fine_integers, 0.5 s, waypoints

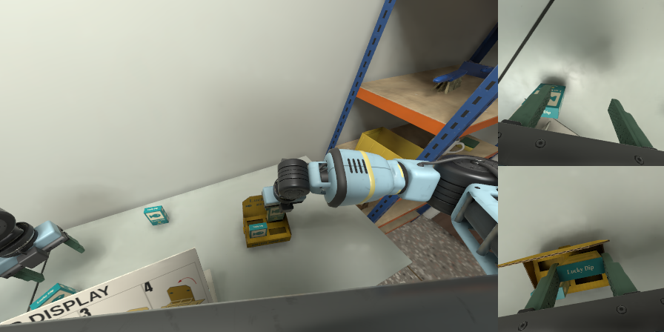R 441 -127 131, 30 1 -95, 7 -100 1, 56. L 326 482 114, 0 0 -100, 73 -69 0, 80. Base. Camera 116 -7 632, 72 -6 -69, -8 -100 0
44124,-12694,13096,-31022,-1160,-4750,5612,32556,48226,11383,-28828,-12462,-46,8000,0,0,0

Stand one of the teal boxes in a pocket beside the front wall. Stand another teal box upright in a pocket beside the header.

44100,-12689,9663,-31021,-1165,-4764,5433,26412,48857,11666,-28623,-13799,1214,7500,46,-30,-1
